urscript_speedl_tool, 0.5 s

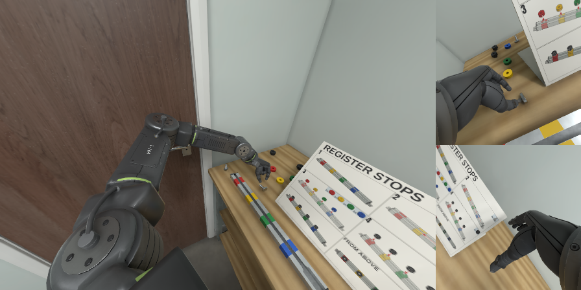R 480 235 -30, 0 100 0, 71 0 70, 81, tips 13 -10 103, 18 89 104, 3 90 105, -11 90 102, -24 88 86. L 201 492 442, 12 95 -28, -89 -2 -45, 12, tips 12 -22 105, 12 -58 106, 5 -36 62, -8 -34 55, -18 -32 50. Base. Camera 547, 0 57 82, 100 0 0

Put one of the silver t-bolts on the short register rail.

speedl(in_tool([0.001, 0.000, 0.000, 0.00, 0.00, 0.00]), a=5) # right
rq_move(0) # right
set_thumb([0.000, 0.000, 0.000]) # right
set_index([0.000, 0.000, 0.000]) # right
set_middle([0.000, 0.000, 0.000]) # right
set_ring([0.000, 0.000, 0.000]) # right
set_little([0.000, 0.000, 0.000]) # right
speedl(in_tool([-0.015, -0.002, 0.064, 0.00, 0.25, 0.00]), a=5) # left
rq_move(218) # left
set_thumb([0.000, 0.000, 0.000]) # left
set_index([0.000, 0.000, 0.000]) # left
set_middle([0.000, 0.000, 0.000]) # left
set_ring([0.000, 0.000, 0.000]) # left
set_little([0.000, 0.000, 0.000]) # left
set_base([0.000, 0.000, 0.000])
